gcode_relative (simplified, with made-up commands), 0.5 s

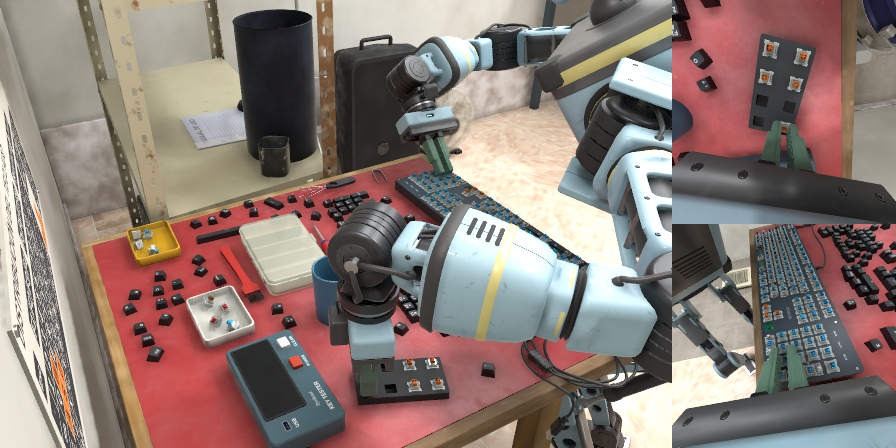R 403 51 788, -59 45 -67, 57 82 5, 10. L 295 618 780, 0 -1 -100, -53 84 -1, 10. Base. Camera 70 1089 1346, 41 -73 -54, -88 -48 -2

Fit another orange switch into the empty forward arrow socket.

T1 G91 G1 X0.0 Y0.0 Z0.0 A0.0 B0.0 C0.0 S9.8
T2 G91 G1 X-0.7 Y0.2 Z4.9 A0.0 B0.0 C0.0 S0.0
